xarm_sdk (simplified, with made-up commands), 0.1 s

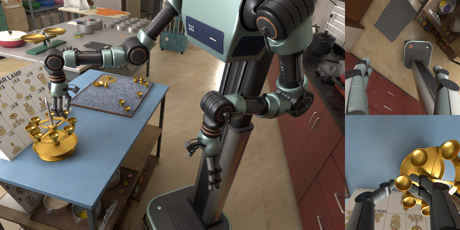R 576 -297 937, 0 3 -100, 52 85 2, 27, tips 0 -22 145, 12 22 146, -12 22 146. L 203 237 982, 0 0 -100, -1 -100 0, 126, tips 0 75 145, 12 -74 147, -12 -74 147. Base. Camera 571 646 1526, -41 -73 -55, -90 43 10
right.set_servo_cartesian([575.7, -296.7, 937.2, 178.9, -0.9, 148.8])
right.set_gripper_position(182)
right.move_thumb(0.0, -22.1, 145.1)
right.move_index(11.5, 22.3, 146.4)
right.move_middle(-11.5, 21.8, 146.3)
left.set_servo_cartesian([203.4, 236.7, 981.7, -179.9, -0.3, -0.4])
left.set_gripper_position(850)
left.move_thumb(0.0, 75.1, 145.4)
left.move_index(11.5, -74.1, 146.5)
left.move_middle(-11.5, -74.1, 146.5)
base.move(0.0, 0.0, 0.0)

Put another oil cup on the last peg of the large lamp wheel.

right.set_servo_cartesian([576.0, -296.5, 931.1, 178.9, -0.8, 148.8])
right.set_gripper_position(84)
right.move_thumb(0.0, -14.3, 142.5)
right.move_index(11.5, 16.2, 144.9)
right.move_middle(-11.5, 15.7, 144.5)
left.set_servo_cartesian([203.4, 236.9, 981.6, -179.9, -0.3, -0.4])
